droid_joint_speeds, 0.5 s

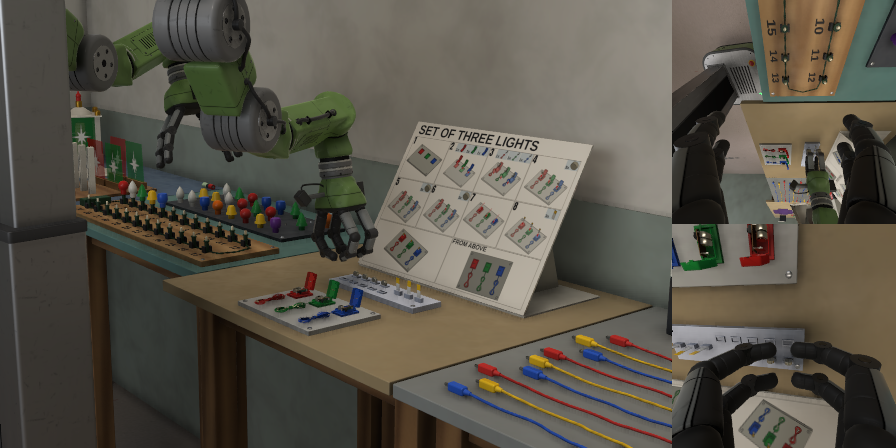R joints -23 5 19 67 132 115 78, 474 -78 45, 1 -17 -98, 8 98 -17, 13, tips 18 -15 131, 18 15 131, -18 15 131, -18 -15 131. L joints 25 -29 75 59 133 156 -93, 401 261 201, -6 -37 -93, 99 -14 0, 126, tips 18 74 147, 18 -74 147, -18 -74 147, -18 74 147. Torso joints 843. Base. Camera -715 -1334 489, 66 72 -21, 73 -68 0

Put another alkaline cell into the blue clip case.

[0.00, 0.10, -0.14, -0.14, 0.13, -0.24, 0.14, 0.89, 0.000, 0.000, 0.000, 0.000, 0.000, 0.000, 0.000, 0.000, 0.000, 0.000, 0.000, 0.000, 0.00, 0.00, 0.00, 0.00, 0.00, 0.00, 0.00, 0.00, 0.000, 0.000, 0.000, 0.000, 0.000, 0.000, 0.000, 0.000, 0.000, 0.000, 0.000, 0.000, 0.000, 0.000, 0.000, 0.000]
